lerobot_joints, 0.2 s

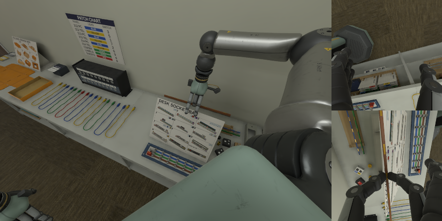R joints 116 69 -122 105 -81 12 -2, 455 -418 330, -6 7 -100, -58 81 9, 0, tips 0 -9 144, 23 78 145, 0 8 146, -23 87 141. L joints 99 71 -123 117 -66 -8 -32, 401 382 211, -1 -1 -100, 96 26 -1, 126, tips 0 76 145, 23 -74 147, 0 -74 147, -23 -74 147. Torso joints 918. Base. Head -30 50. Camera 121 -39 840, 56 -32 -77, -50 -87 0
{"right_j1.pos": 115.8, "right_j2.pos": 68.8, "right_j3.pos": -121.7, "right_j4.pos": 104.9, "right_j5.pos": -81.2, "right_j6.pos": 11.9, "right_j7.pos": -1.8, "right_grip.pos": 0, "right_thumb_x.pos": 0.0, "right_thumb_y.pos": -9.1, "right_thumb_z.pos": 144.1, "right_index_x.pos": 23.0, "right_index_y.pos": 78.1, "right_index_z.pos": 144.7, "right_middle_x.pos": 0.0, "right_middle_y.pos": 7.7, "right_middle_z.pos": 145.7, "right_ring_x.pos": -23.0, "right_ring_y.pos": 87.3, "right_ring_z.pos": 141.2, "left_j1.pos": 98.9, "left_j2.pos": 71.3, "left_j3.pos": -123.0, "left_j4.pos": 116.6, "left_j5.pos": -66.3, "left_j6.pos": -7.6, "left_j7.pos": -31.9, "left_grip.pos": 100, "left_thumb_x.pos": 0.0, "left_thumb_y.pos": 75.7, "left_thumb_z.pos": 144.9, "left_index_x.pos": 23.0, "left_index_y.pos": -74.0, "left_index_z.pos": 146.6, "left_middle_x.pos": 0.0, "left_middle_y.pos": -74.0, "left_middle_z.pos": 146.6, "left_ring_x.pos": -23.0, "left_ring_y.pos": -74.0, "left_ring_z.pos": 146.6, "t1.pos": 918.0, "forward.pos": 0.0, "left.pos": 0.0, "turn_left.pos": 0.0, "pan.pos": -30.0, "tilt.pos": 49.9}

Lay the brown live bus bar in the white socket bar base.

{"right_j1.pos": 112.0, "right_j2.pos": 69.2, "right_j3.pos": -122.1, "right_j4.pos": 114.1, "right_j5.pos": -76.3, "right_j6.pos": 8.2, "right_j7.pos": 7.3, "right_grip.pos": 0, "right_thumb_x.pos": 0.0, "right_thumb_y.pos": 4.5, "right_thumb_z.pos": 136.8, "right_index_x.pos": 23.0, "right_index_y.pos": 77.8, "right_index_z.pos": 144.9, "right_middle_x.pos": 0.0, "right_middle_y.pos": -14.4, "right_middle_z.pos": 134.7, "right_ring_x.pos": -23.0, "right_ring_y.pos": 88.9, "right_ring_z.pos": 140.4, "left_j1.pos": 98.9, "left_j2.pos": 71.3, "left_j3.pos": -123.0, "left_j4.pos": 116.6, "left_j5.pos": -66.4, "left_j6.pos": -7.6, "left_j7.pos": -31.9, "left_grip.pos": 100, "left_thumb_x.pos": 0.0, "left_thumb_y.pos": 75.8, "left_thumb_z.pos": 144.9, "left_index_x.pos": 23.0, "left_index_y.pos": -74.1, "left_index_z.pos": 146.5, "left_middle_x.pos": 0.0, "left_middle_y.pos": -74.1, "left_middle_z.pos": 146.5, "left_ring_x.pos": -23.0, "left_ring_y.pos": -74.1, "left_ring_z.pos": 146.5, "t1.pos": 917.2, "forward.pos": 0.1, "left.pos": -0.1, "turn_left.pos": 0.0, "pan.pos": -30.0, "tilt.pos": 49.9}
